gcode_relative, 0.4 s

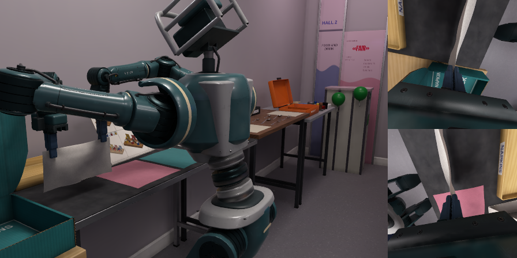R 387 94 1013, -1 0 -100, 100 -4 -1, 2. L 399 283 1000, 0 -1 -100, -100 5 0, 2. Base. Camera -458 888 1263, 51 -84 -19, -86 -52 0

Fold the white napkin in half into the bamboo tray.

T1 G91 G1 X-0.2 Y0.1 Z2.8 A0.0 B0.0 C0.0 S0.0
T2 G91 G1 X-0.4 Y0.0 Z2.8 A0.0 B0.0 C0.0 S0.0
